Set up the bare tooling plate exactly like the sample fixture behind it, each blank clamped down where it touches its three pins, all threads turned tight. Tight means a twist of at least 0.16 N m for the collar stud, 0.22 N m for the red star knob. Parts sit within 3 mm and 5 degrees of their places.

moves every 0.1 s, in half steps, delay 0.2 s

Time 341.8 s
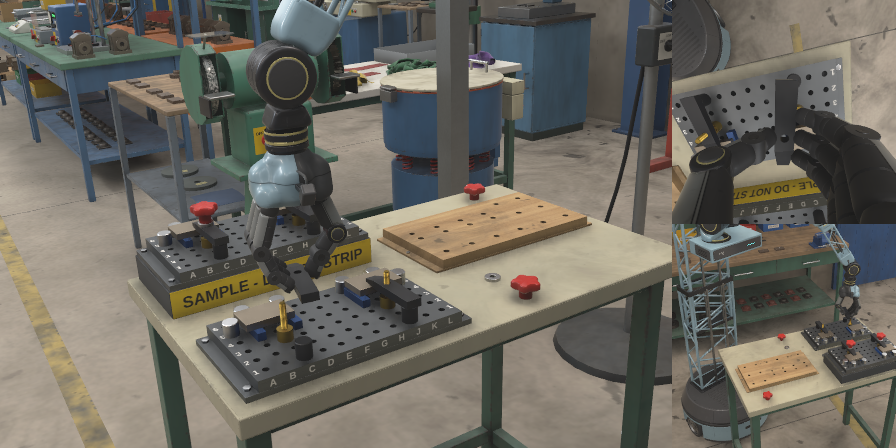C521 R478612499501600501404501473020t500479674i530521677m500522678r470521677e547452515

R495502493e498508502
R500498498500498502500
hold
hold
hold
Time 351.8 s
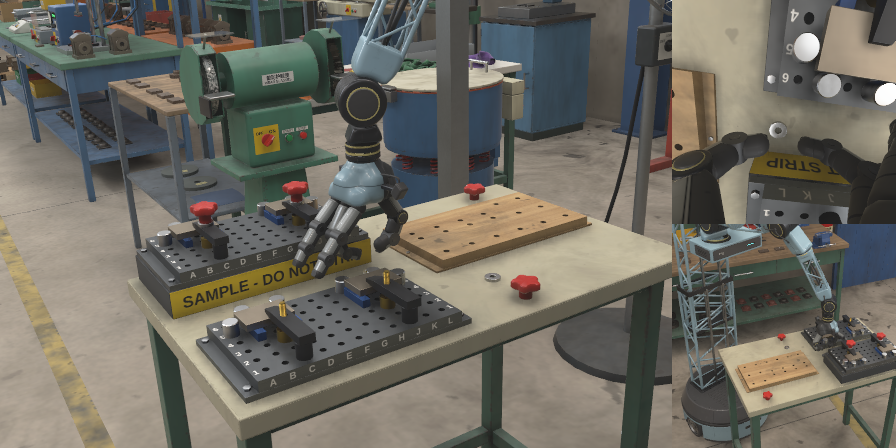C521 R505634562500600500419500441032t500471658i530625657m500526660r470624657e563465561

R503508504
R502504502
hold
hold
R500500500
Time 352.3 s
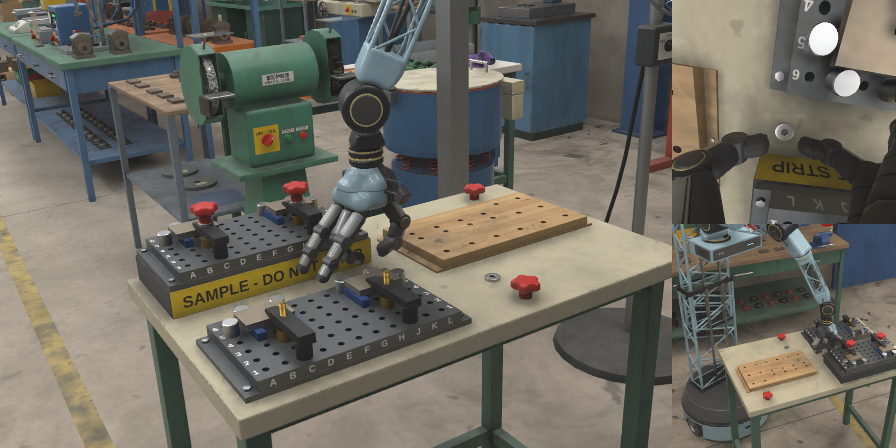C521 R506637564500600500419500441032t500471658i530625657m500526660r470624657e564468562

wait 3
R498518500
R496536499
R498542500
R500532502
R502516500
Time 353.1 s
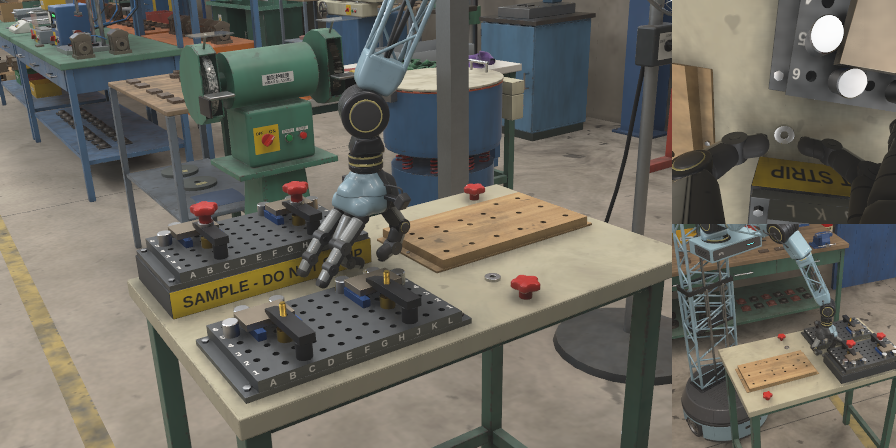C521 R505641564500600500419500441032t500471658i530625657m500526660r470624657e563471562

hold
R500504500
hold
Rt500502501m500499501
Rt500505501m500496501
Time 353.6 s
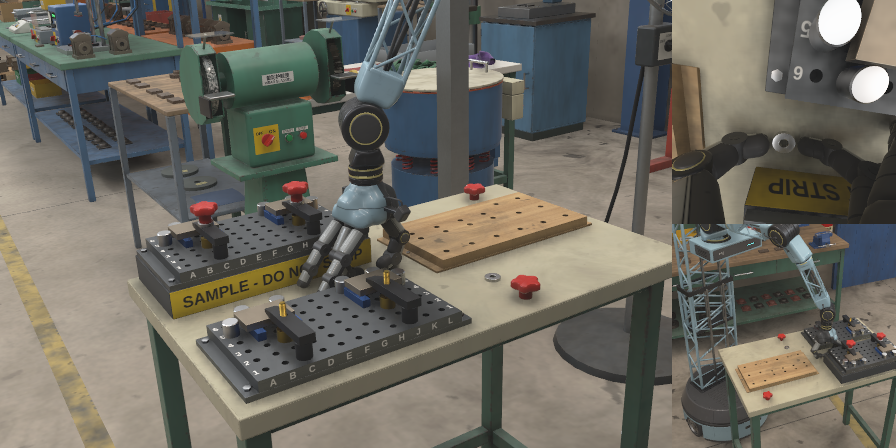C521 R505645564500600500419500441031t500471657i530625657m500526659r470624657e562475562

Rt500508501
Rt500504500m500496500
Rt500503500m500495500
Rt500497500m500500501
Rt500499499i500498502m500498499r500498502
Rt500500499i500493506m500497498r500495504
R502500500r500493506
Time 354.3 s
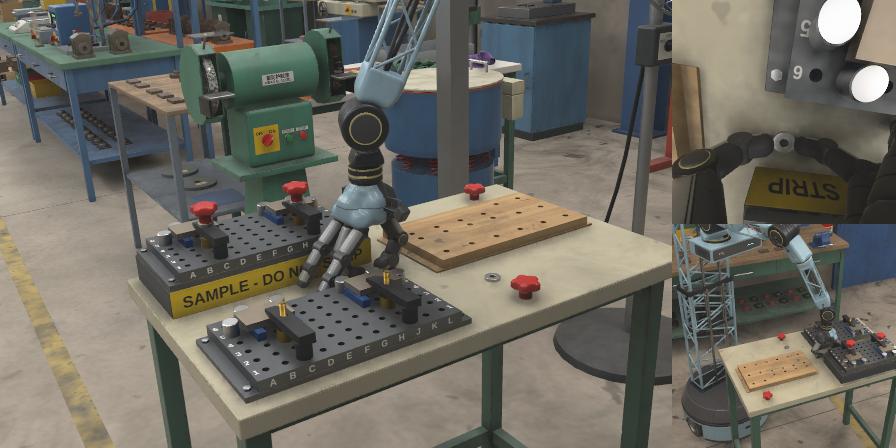C521 R505645564500600500419500441022t500476658i530625657m500521660r470624657e562475562

R502492500t500502500i500492506m500496499r500492506
R502484500i500492506m500497500r500492506
R500478502t500502500i500492506m500497500r500492506
R500476502t500503499i500492505m500496499r500492505
R500478500i500492505r500492505
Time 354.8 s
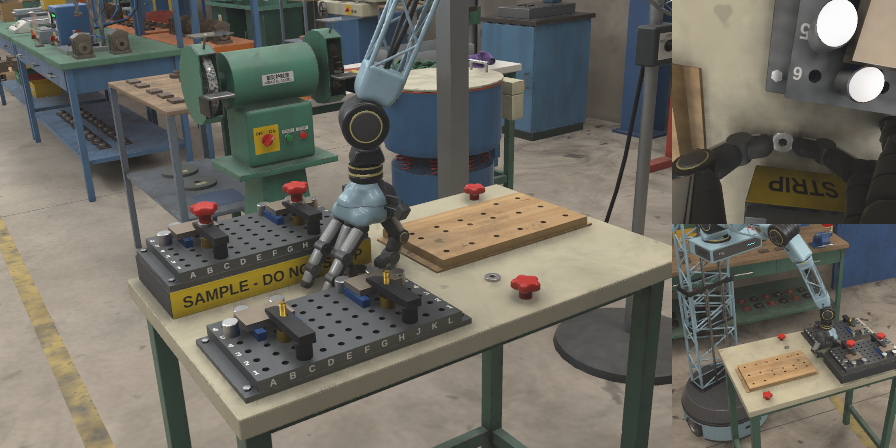C521 R505644564500600500419500441020t500476657i530616664m500519659r470616663e562474562

R500474498i500492505r500492505
R501454492t500503499i500493504
R502434484i500493504r500495503
R504418466500496500500m500495498r500495503
R507418448e509420477
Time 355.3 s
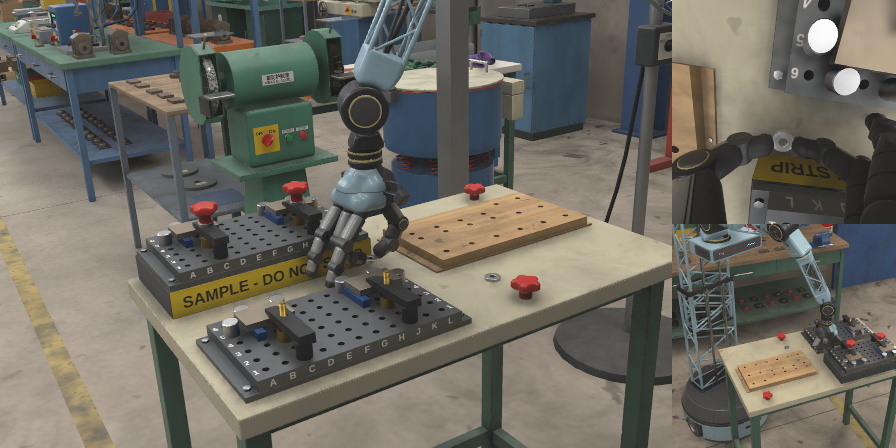C521 R505636563500600500419500441020t500476657i530605671m500519659r470605671e563467562

R508434424500492498500
R512458405500490498500
R514476393500490498500
R512484391498490498500
R514492391498490498500
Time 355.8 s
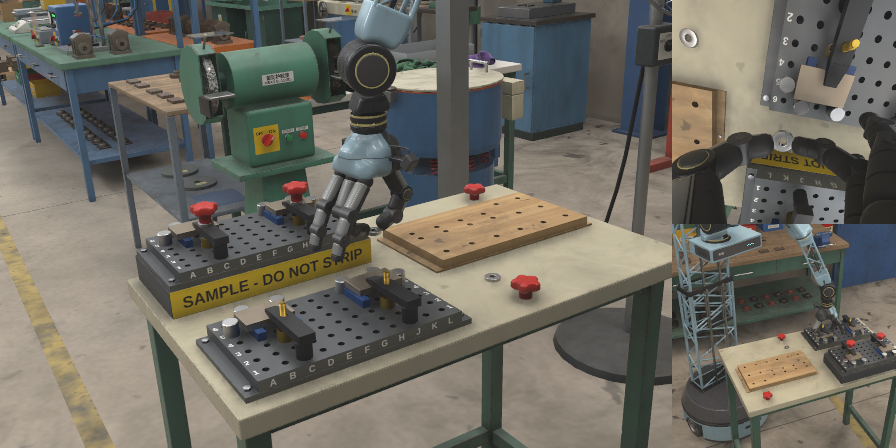C521 R507618548500600500423500437019t500476658i530600673m500519659r470600674e563448553

R513502397500490500500
R511514417500492500500
R508520440500494500500
R506516472
R504508488498498500500
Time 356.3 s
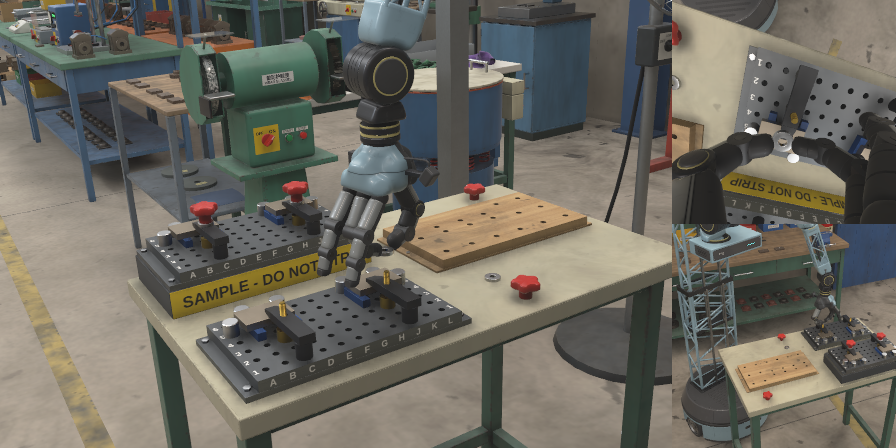C521 R511618521500600500428500430019t500476658i530600674m500519659r470600674e556443534

hold
R500500498
hold
hold
R498506502
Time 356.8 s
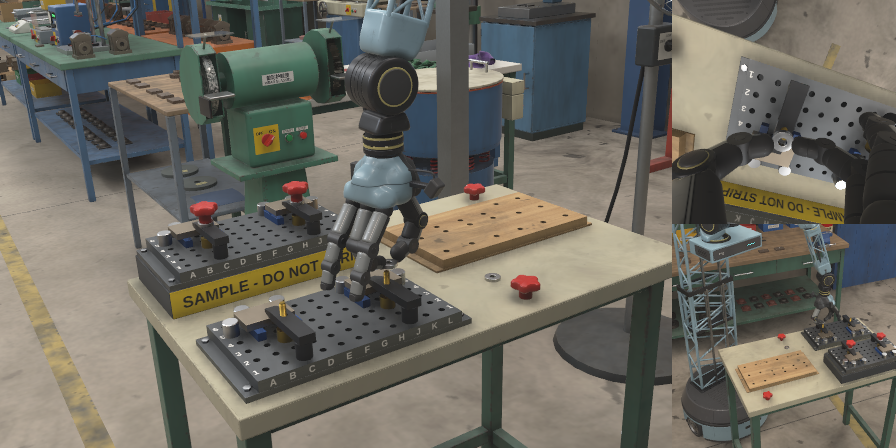C521 R512620517500600500429500429019t500476658i530600674m500519659r470600674e554444531

R496514501502500500500
R496522501
R498524500
R502526500
R502526502
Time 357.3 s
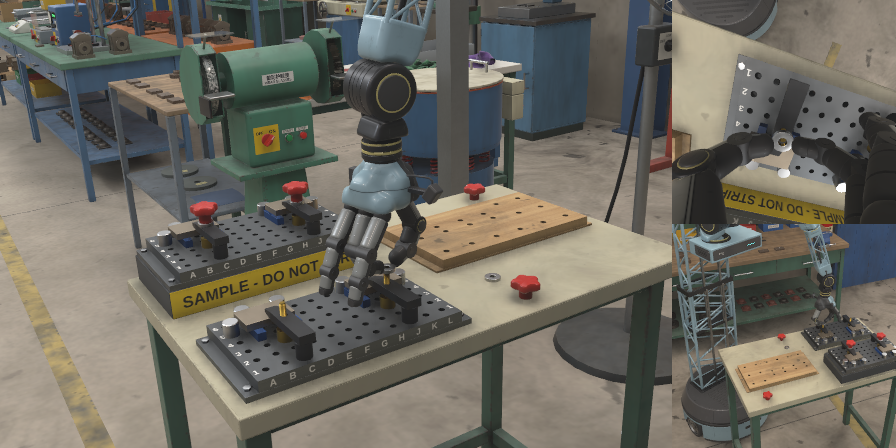C521 R511622517500600500430500429019t500476658i530600674m500519659r470600674e553446530

R500516500500500502500
R500506500
hold
hold
Rt500502499m500498499
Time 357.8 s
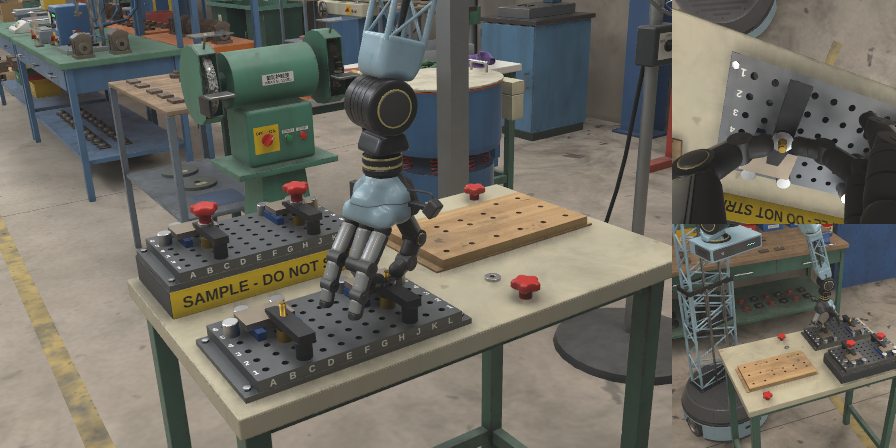C521 R511627517500600500429500429020t500476658i530600674m500519659r470600674e551450529

Rt500501500m500499500
Rt500499500m500501500
hold
Rt500498500m500502500
Rt500498500m500502500
Rt500495500i500502499m500506500r500502499
Rt500496500i500513493r500513493
Rt500497500i500516490r500518489
R500500500i500516489r500516489
Ri500511491r500511491
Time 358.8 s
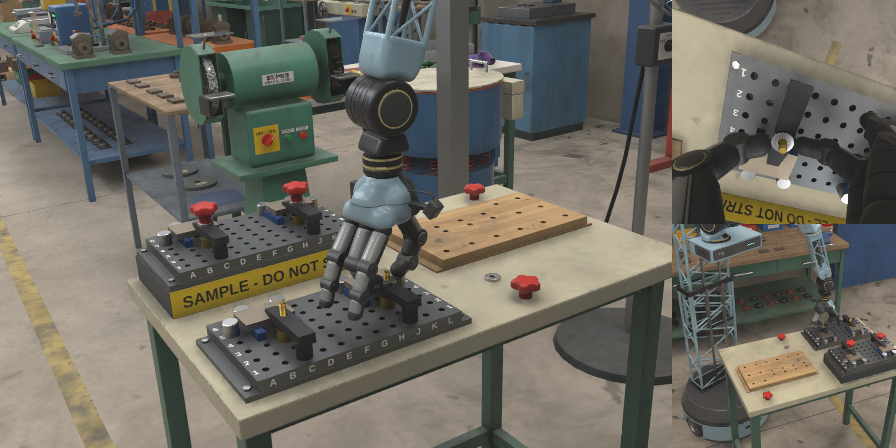C521 R511627517499600500430500429027t500473658i530601673m500523659r470601673e551450529

Ri500509492m500501501r500508493
R500496500i500506495r500506495
R500492500i500504497r500504497
R505474505500498500500
R515448510500496500500r500501499
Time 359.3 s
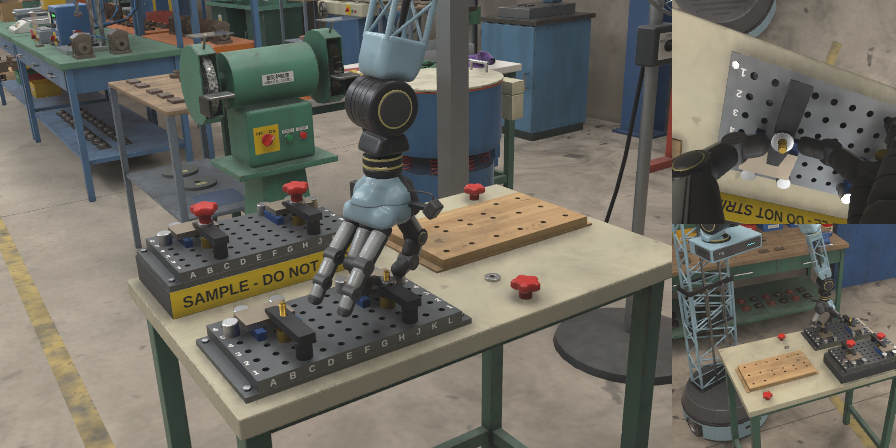C521 R511627517499600500430500429032t500471657i530622659m500526660r470622659e551450529

R535436527500492500500
R563448546500486498500
R583468559500480498500
R592484566500478498500
R593496564498476500500
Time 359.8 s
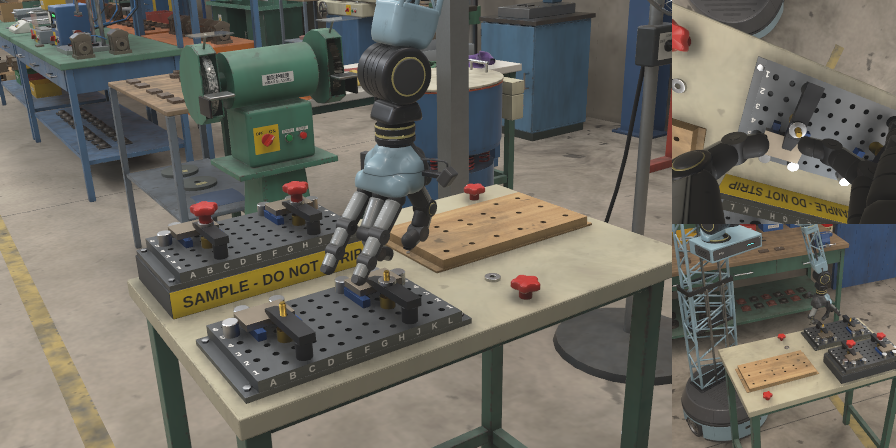C521 R518616522499600501434500425032t500471658i530624657m500526660r470624657e557439533

R592508566498478498500
R587526563500480498500
R577552556500482498500
R571572547500482500500
R568580549502482500500
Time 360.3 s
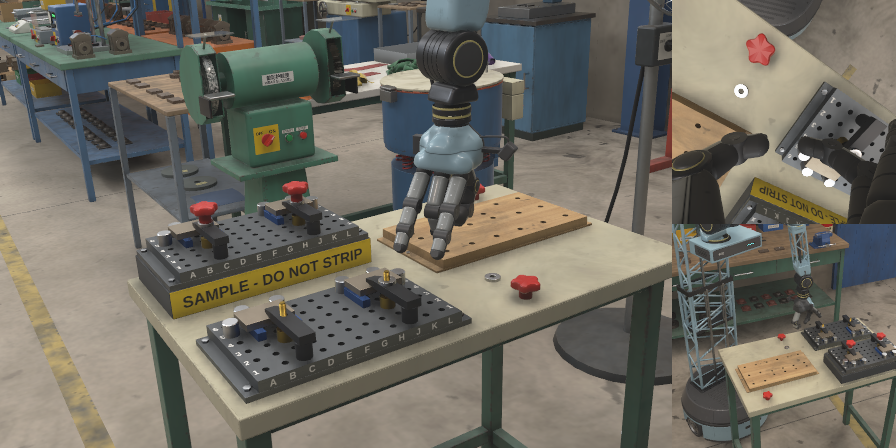C521 R539615538500600500449500414032t500471658i530624657m500526660r470625657e564434542

R559572542502486500500
R543558530502490500500
R526540519502494500500
R511520511
R503506504
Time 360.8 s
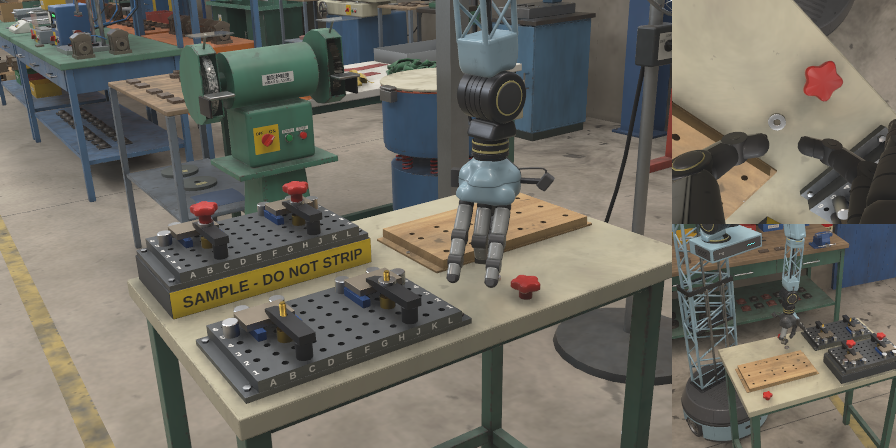C521 R556633550500600499462499407032t500471658i530624657m500526660r470625657e555450539

R502502500
hold
hold
hold
R500518500
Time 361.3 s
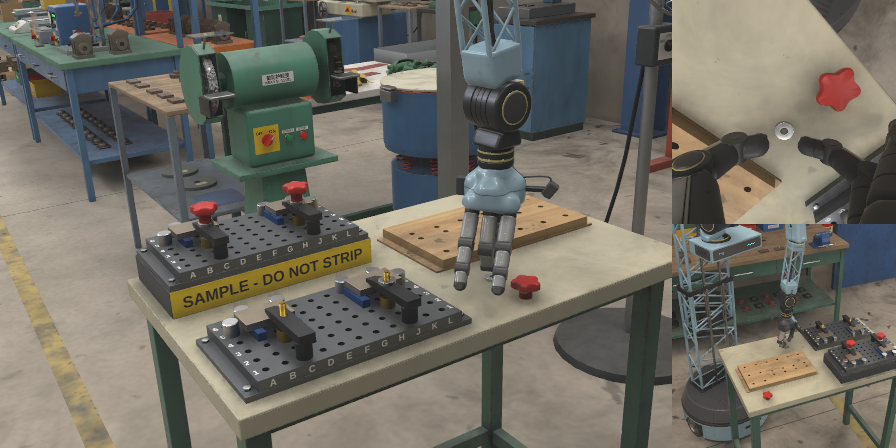C521 R559637552500600500464500407032t500471658i530624657m500526660r470625657e553454537

R500536500
R500540498
R498530500500498500500
R500516500
hold
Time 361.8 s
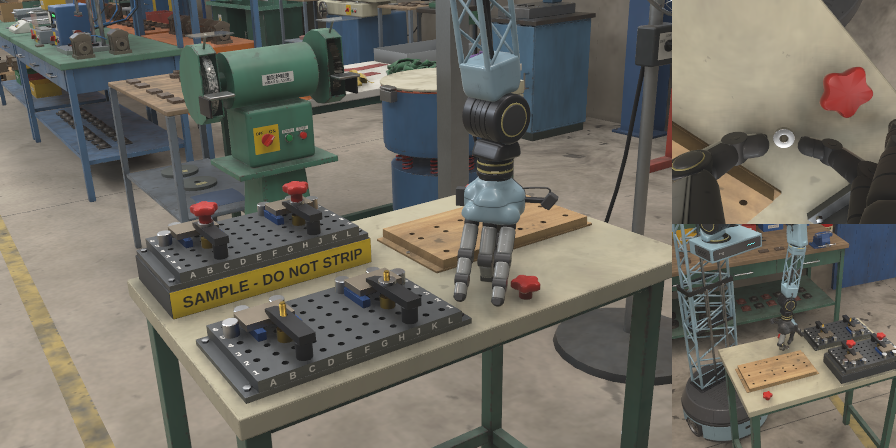C521 R559643552500600500464500407032t500471658i530624657m500526660r470625657e551460536

hold
Rt500504500m500497500
Rt500507500m500495500
Rt500510500
R502502500t500503501m500496501
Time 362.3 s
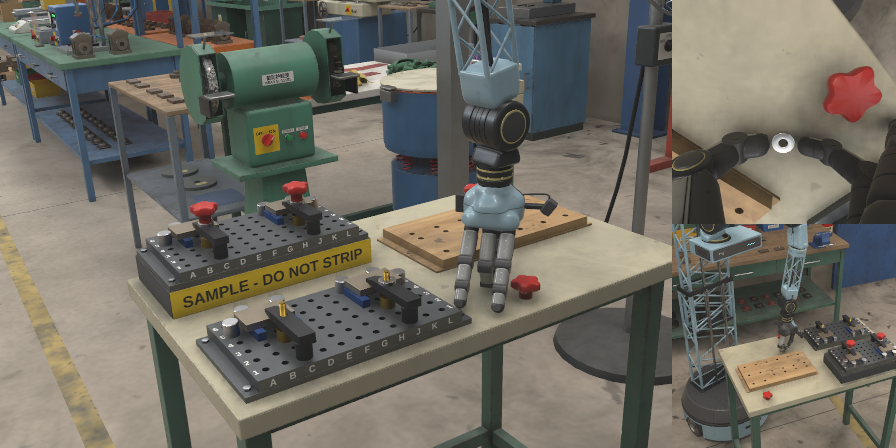C521 R559645552500600500465500406030t500472657i530624657m500525660r470625657e551461536

Rt500497501m500499501
Rt500497500i500499501m500497499r500498502
Rt500499499i500494505m500496498r500493506
Ri500493506
R500496500t500502499i500493506m500496499r500492506
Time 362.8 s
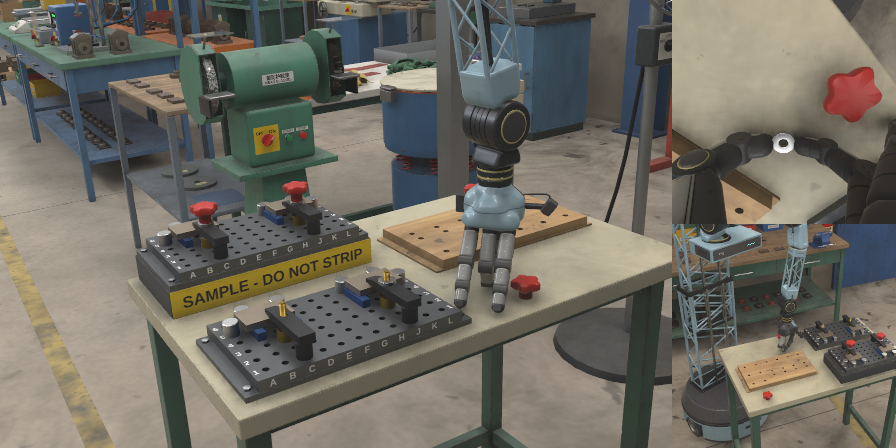C521 R559645552500600500465500406023t500475658i530624658m500521659r470624657e551462536

R500488502i500492506r500492506
R500482502i500492506m500497499r500492506
R500478500t500503499i500493505m500496499r500492505
R500476498i500492505r500492505
R500476500r500492505
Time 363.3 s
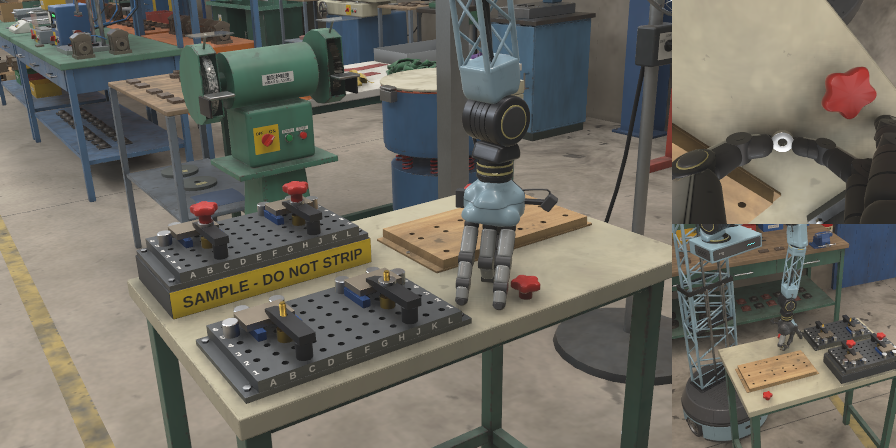C521 R559642552500600500465500406020t500476657i530613666m500519659r470613666e551460537

R491468495t500504499i500494504r500493504
R474450485500502500500i500494503r500493504
R454432468500504500500
R433416455500504500500
R418408447498504498500i500497501m500495498
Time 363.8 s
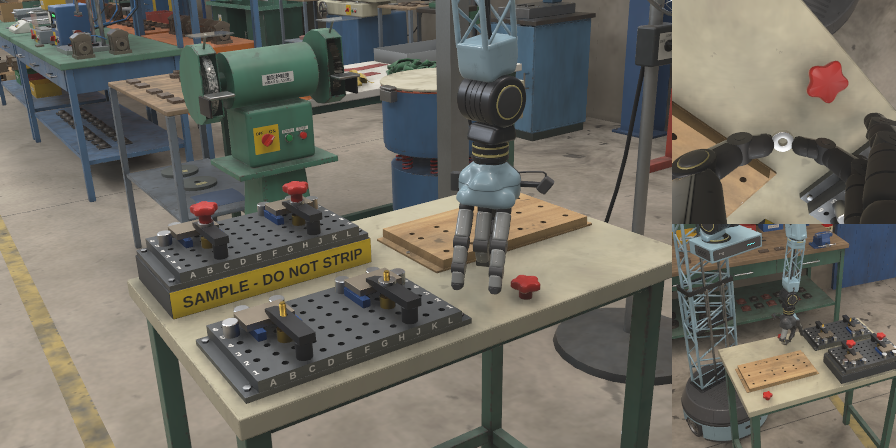C521 R555633550500600501464500407020t500476658i530604672m500519660r470602672e554451537

R412406444498504498500
R407422442498506500500
R396450430498506500500
R389478425498506500500e489516495
R385492425498506500500e472534482
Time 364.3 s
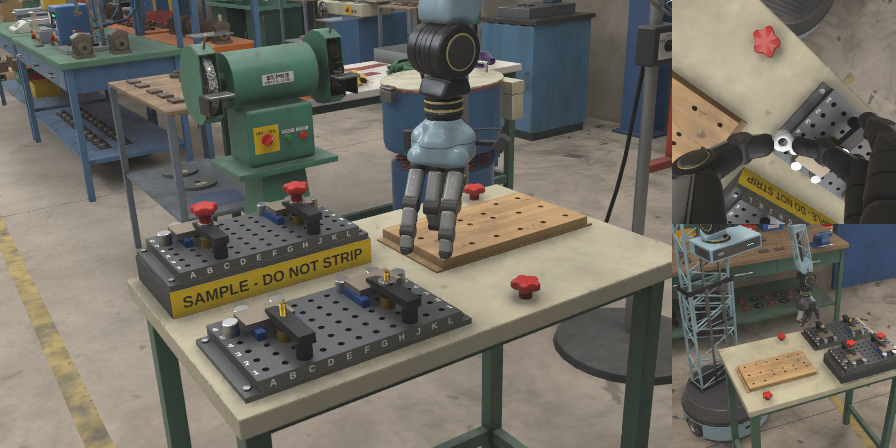C521 R536612537500600501461501408020t500476658i530600674m500519660r470601673e566432544

R385498425500506500500e465542473
R383502423500506502500e460546465
R383506421500506502500
R383510425500506502500
R386520427500506502500
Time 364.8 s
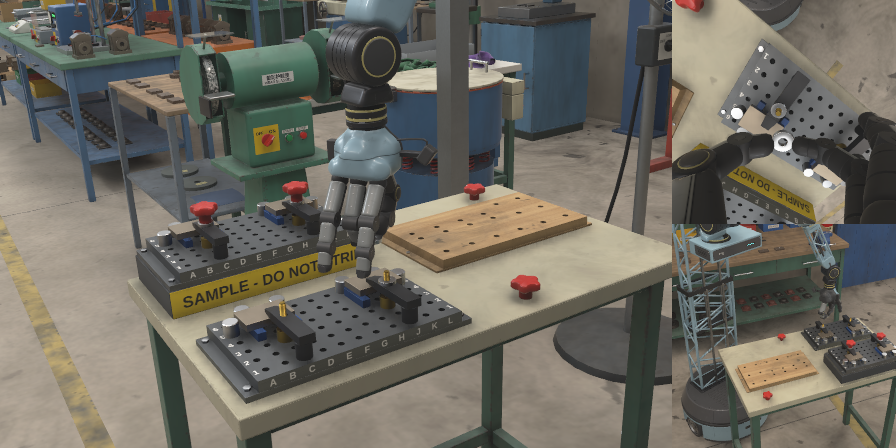C521 R503610515501600500455501411020t500476658i530600674m500519660r470601673e559440539

R390536428500506502500
R409542440
R435540457500502502500
R463528477
R483514490
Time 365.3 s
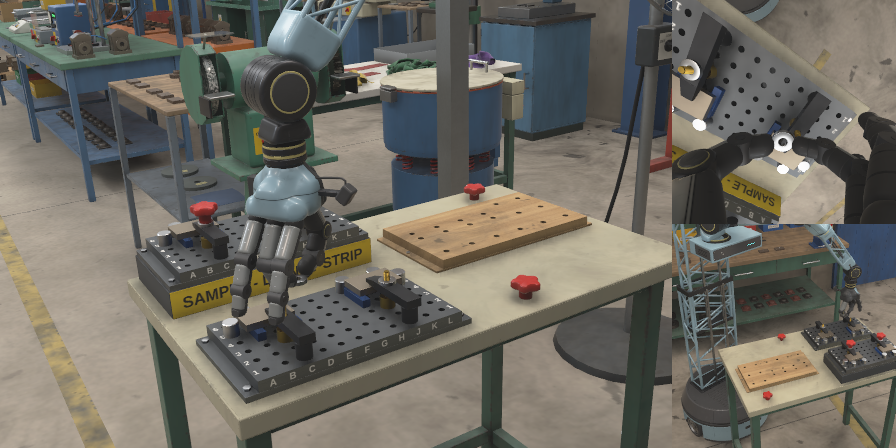C521 R476617497502600500451501413020t500476658i530600674m500519660r470601673e548459526

R494504497
hold
R500500500500500502500
hold
hold
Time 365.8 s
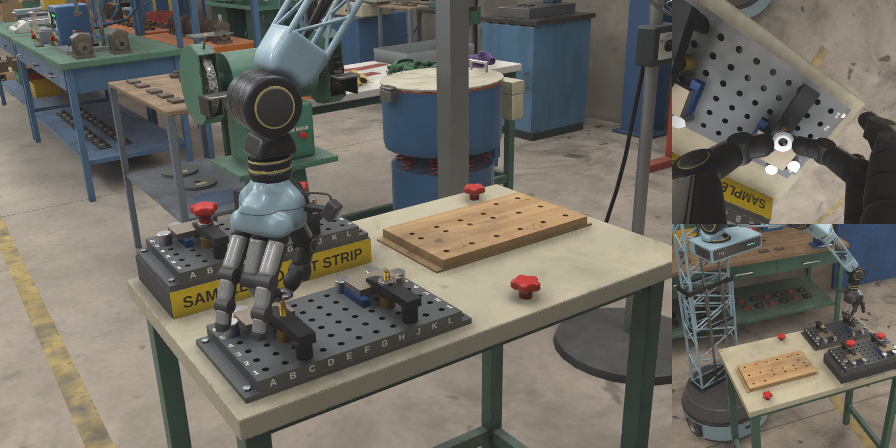C521 R472620495501600500451500413020t500476658i530600674m500519660r470601673e545466523

hold
R500508500500500502500
R498516502501500504500
R498522500
R498522500
R500524502
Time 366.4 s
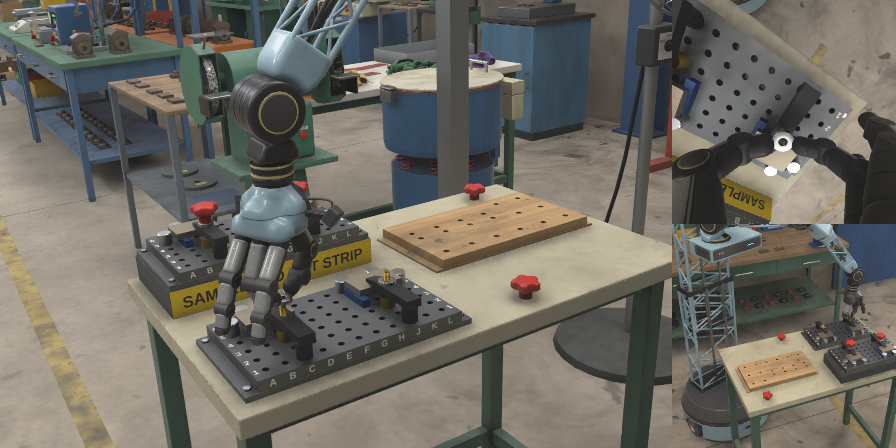C521 R472622495499600500451500413020t500476658i530600674m500519660r470601673e545466523

R502526502
R502518500
hold
hold
Rt500502499m500496498
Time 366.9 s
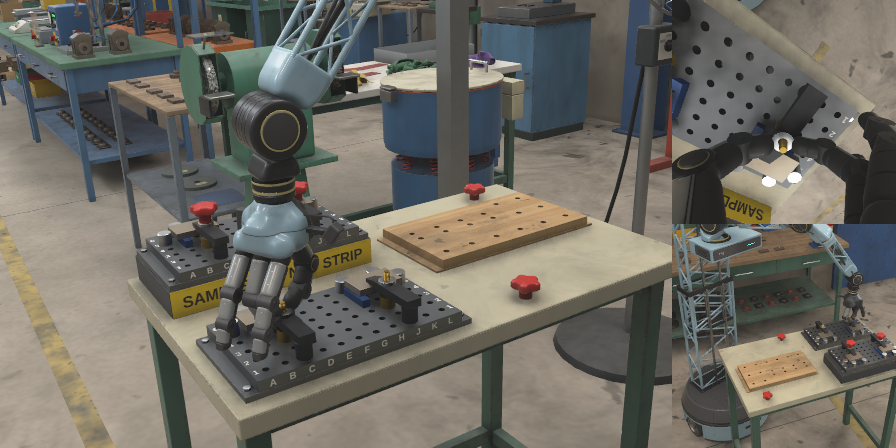C521 R472627495498600501450500413020t500476658i530600674m500519659r470601673e544471521

Rt500501500m500499500
Rt500499500m500501500
hold
Rt500498500
Rt500498500m500502500
Rt500496500m500504500
Rt500496500i500508496m500507500r500508496
Ri500514492m500505500r500515491
Ri500516490r500516490
Ri500515490r500515489
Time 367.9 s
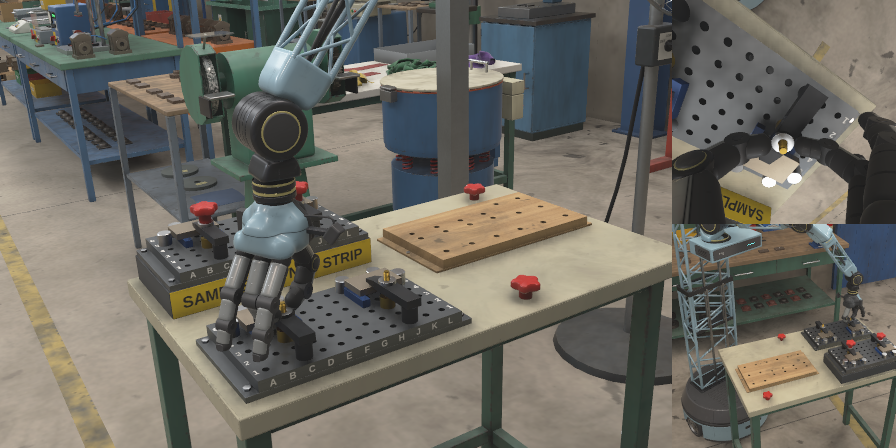C521 R472628495498600501450500413027t500473658i530601673m500523659r470602673e544471521

Ri500512491r500511492
R500496500i500508493r500507494
R500480500i500504496r500504497
R500462500i500503497r500502498
R500446502498500498500e510464515
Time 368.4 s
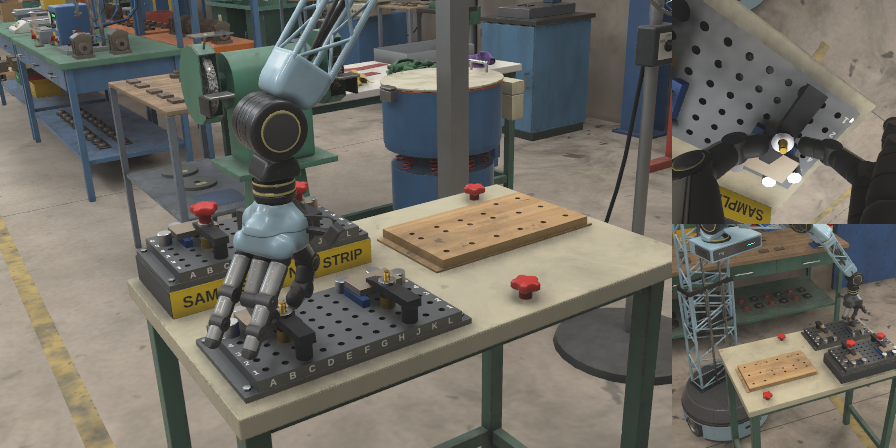C521 R472627495498600501450500413032t500471658i530622660m500526659r470623659e544471521

R502442500r500502498e512464518
R498448502e511466511
R500460498500500498500e507476507
R500478500e504486502
hold
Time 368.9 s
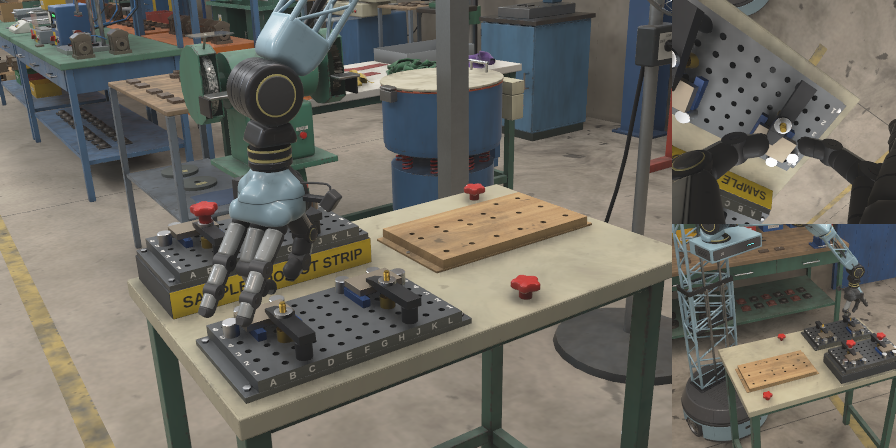C521 R472615495499600500450499413032t500471658i530624657m500526659r470625657e547462524

R500500502
hold
Rm500501501
Rt500493508m500508508
Rt500476518m500527518
Rt500452520m500549519
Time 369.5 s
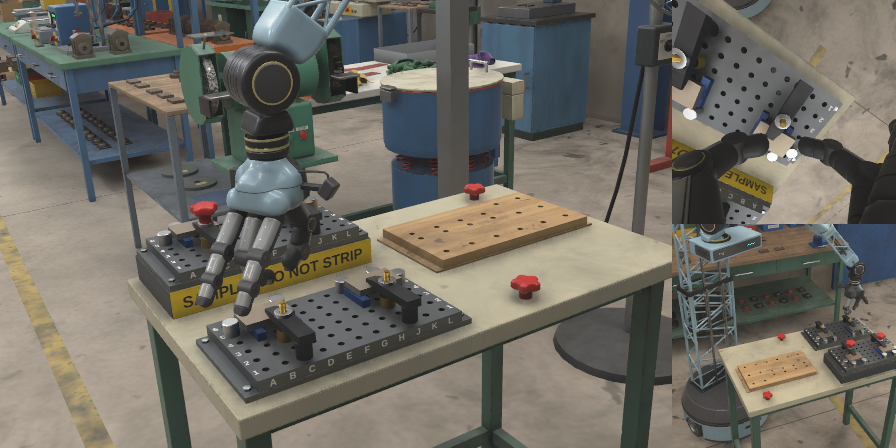C521 R472612495500600500450500413032t500471658i530624657m500526660r470625657e547460524

Rt500449513m500554510
Rt500461503
Rt500478498m500519498
Rt500488497m500507499
hold
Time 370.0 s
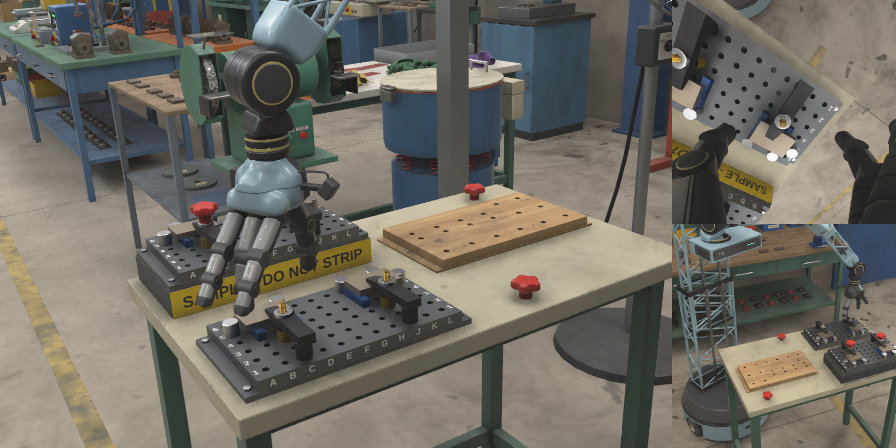C521 R472612495500600500450500413141t500419679i530624657m500584679r470625657e547460524

R504498502t500499499m500498500
R514494520t500504499m500494500
R525492541500502500500t500508500m500491500
R538490565t500510499m500490499
R548494581500504500500t500510499m500490499
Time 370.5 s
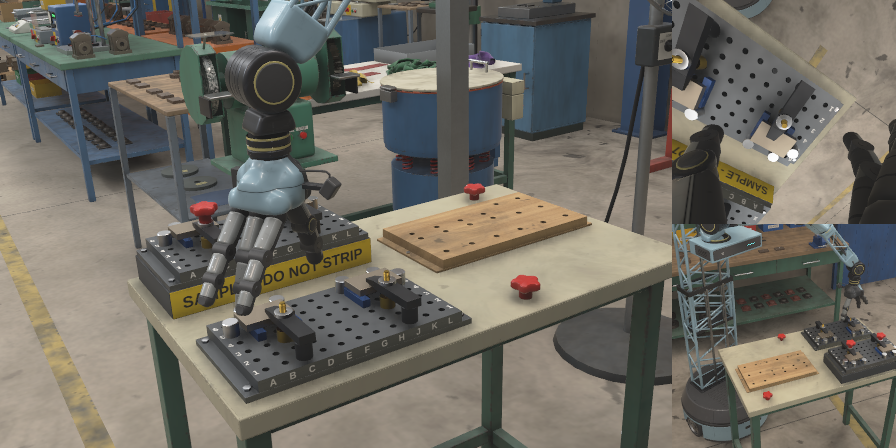C521 R473612496500600500450500413152t500410677i530624657m500588679r470625657e547459525

R555498592t500509499m500490499
R555500594500504498500t500507500m500490500
R557502594498504498500t500506500m500489500
R557502594500504500500t500506500m500489500e538484567
R556504596500504500500t500507500m500488500e538486565
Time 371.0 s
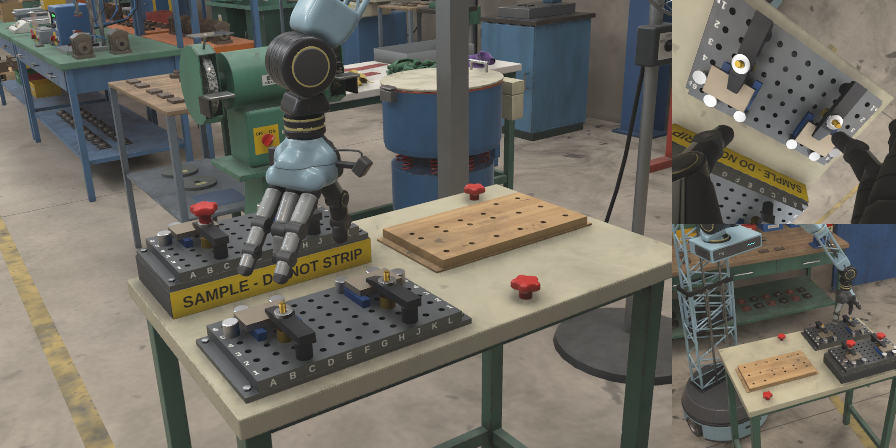C521 R483611514499600500448500414127t500423676i530624657m500573678r470625657e554451538

R557506594500504500500t500508500m500488500e537492561
R557506594500504498500t500508499m500488500e539490557
R557506594500504498500t500509499m500488500
R556504596500504500500t500509500m500488500
R556506596500504500500t500509500m500488500
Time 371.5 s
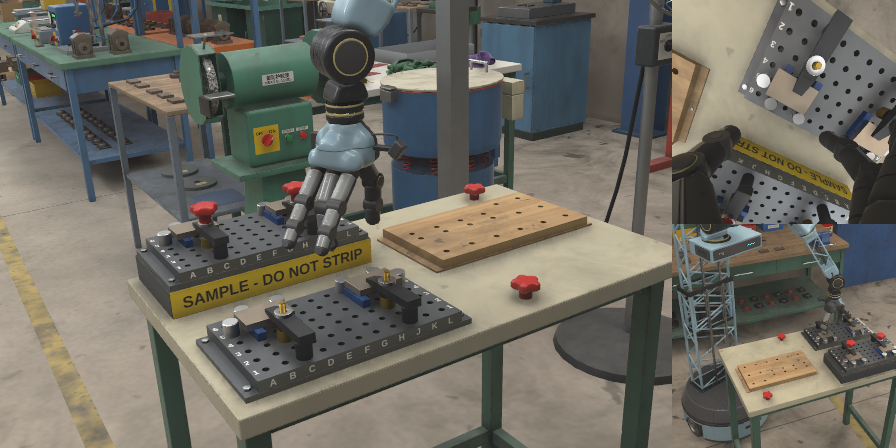C521 R499612541500600500445500416099t500433676i530624657m500555678r470625657e564448554

R557508594500504500500t500509500m500495500
R557510594500504500500t500510500m500495500
R557510594500504500500t500510500
R557508594500504500500t500510500
R557508594500504500500t500511500
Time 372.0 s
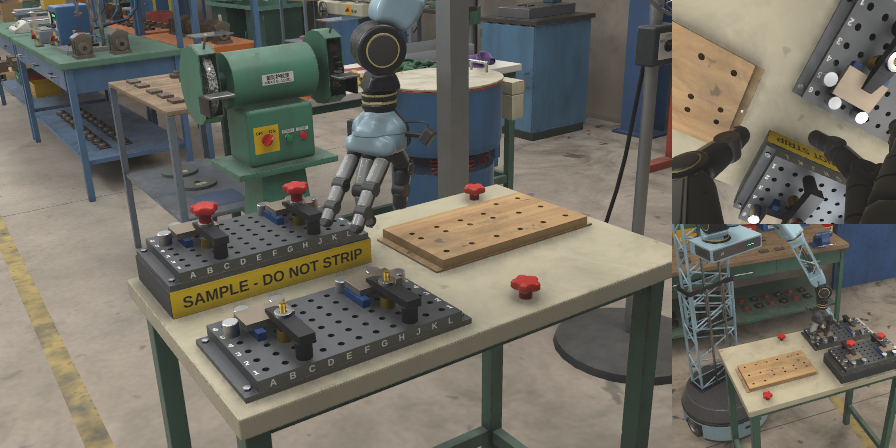C521 R514614566500600500442500418074t500445676i530624657m500542678r470625657e576447569

R557510594500504498500t500502500i500499502m500495500r500498502
R557510594500506498500t500501500i500501500m500499500r500499500e555516555
R555510594t500502500r500500499e558516554
R557512594500504500500i500499500m500499500r500500499e558518550
R557514594502504500500t500506500i500496503m500494499r500497503e558520548
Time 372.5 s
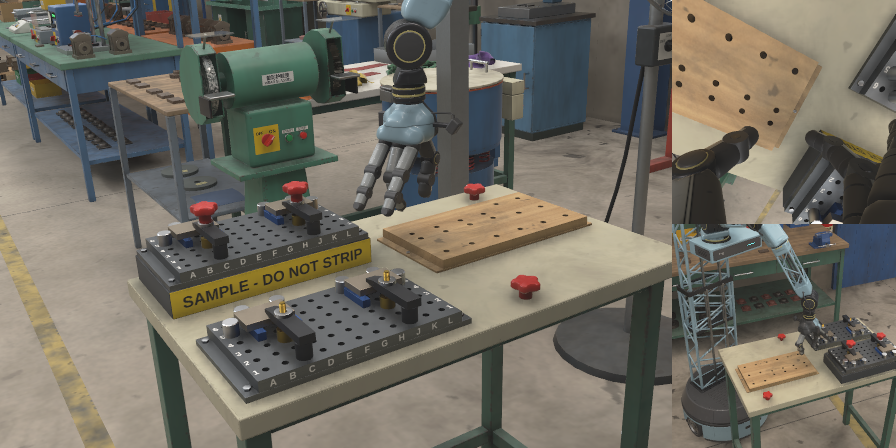C521 R527616588500600500440500420060t500455676i530624657m500538678r470624657e589449583

R555514594502504500500t500502500i500501499m500501500r500501500e559522546
R557514594500504500500i500503497e561524544
R559516594500504500500i500503497
R557514594502504500500i500505496
R555514592502504500500i500503497
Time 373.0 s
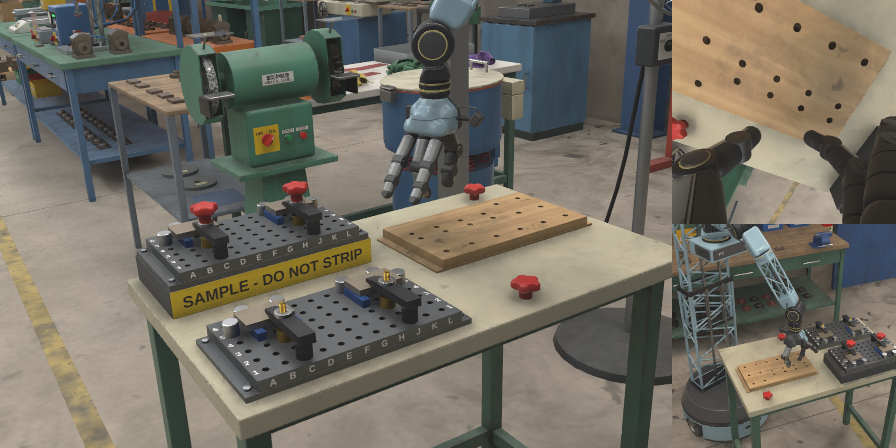C521 R543620615500600500436500423056t500458676i530620661m500537678r470624657e605456596

R555516592500504500500i500503497
R555516594500504500500i500505496
R557520594500504500500i500503497
R553520589502504500500i500507494
R549522577502504500500i500505496
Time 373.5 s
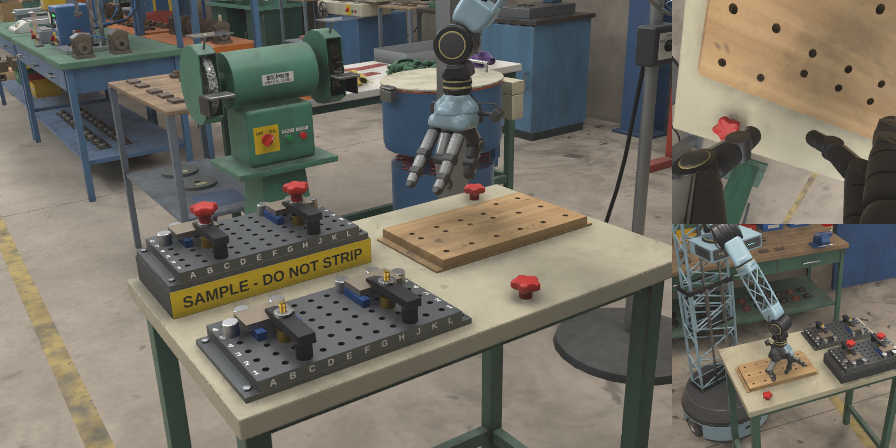C521 R557624640501600499434500425058t500458676i530618663m500539678r470625657e620464606

R535518557
R523516539i500503497
R510510519
R505504511502502500500
hold
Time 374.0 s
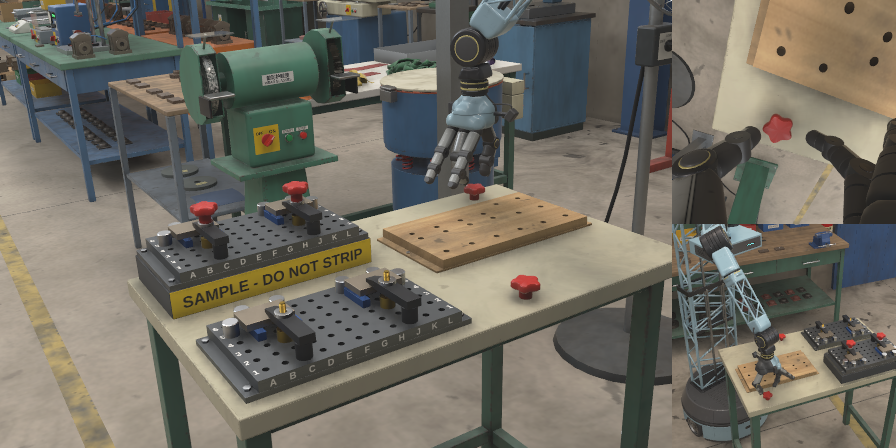C521 R568629658500600500432500427058t500458676i530624658m500539678r470625657e629474610

R502500500
hold
hold
hold
R500500500
hold
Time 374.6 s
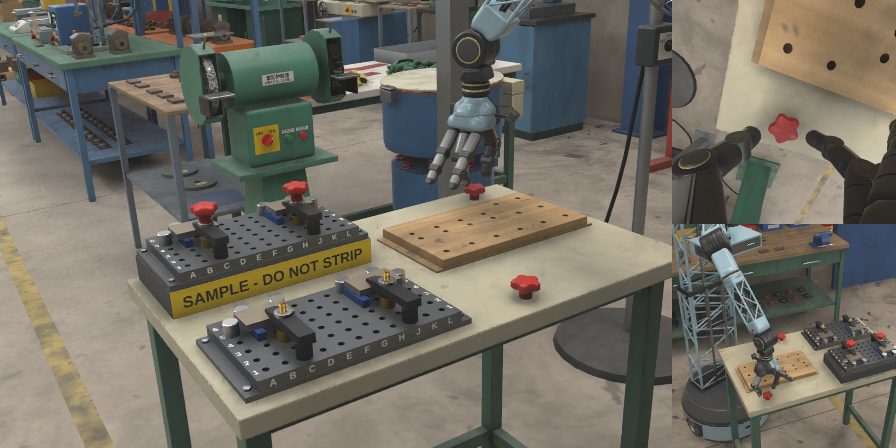C521 R568630659500600500431500427058t500458676i530625657m500539678r470625657e629475610

R498500500
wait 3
R500518500
R498536500
R498540500
R498528502
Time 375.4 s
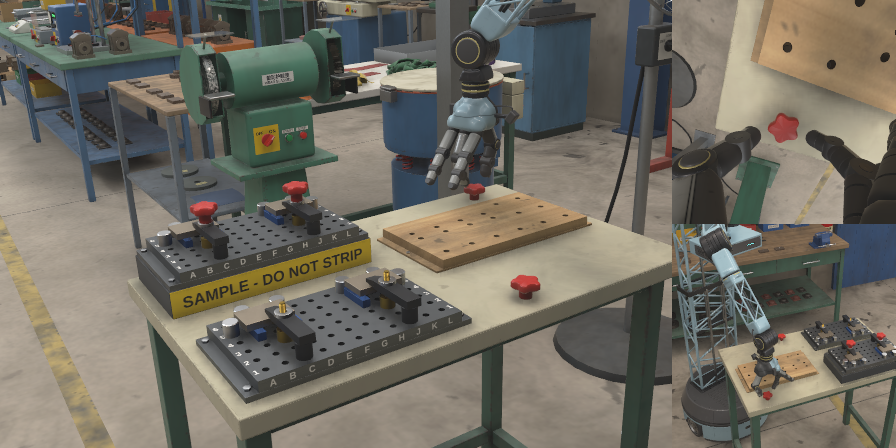C521 R568631659500600500431500427058t500458676i530625657m500539678r470625657e629476610

R500514500
R500506498
hold
hold
Rt500502500m500499500
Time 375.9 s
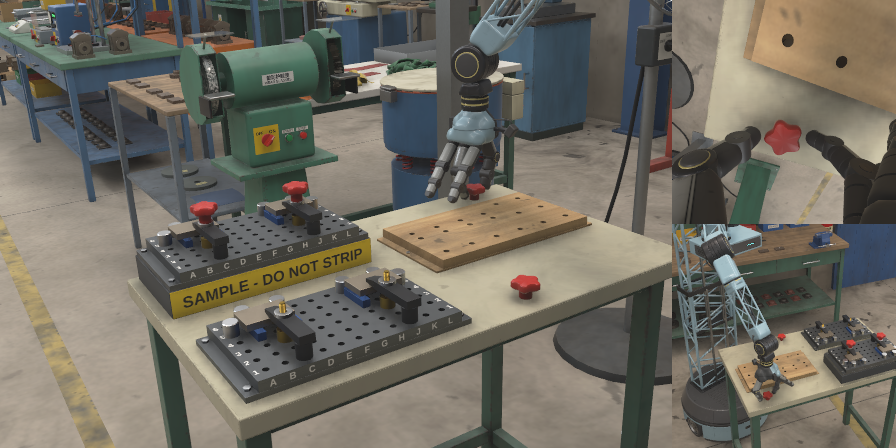C521 R568637659500600500431500427058t500458676i530625657m500539678r470625657e628482611

Rt500505500m500495500
Rt500509500m500492500
Rt500505500m500495500
Rt500505500m500495500
Rt500501500m500499500
Rt500505499i500498502m500493499r500498502
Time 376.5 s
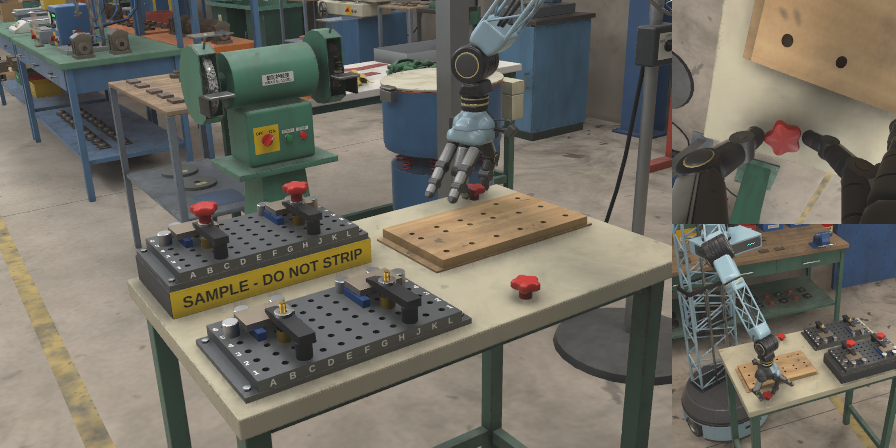C521 R568637659500600500431500427046t500464676i530625657m500533678r470625657e628482611

Rt500509498i500493506m500486497r500494505
R500498500t500512497m500482495r500493506e510504503
R500486500i500492506r500492506e510494503
R499472496t500513497i500492506m500483495r500492506e506476501
R491458479500488500500i500492506r500492506e499454496
R480454451498474500500i500492505r500492505e495446493
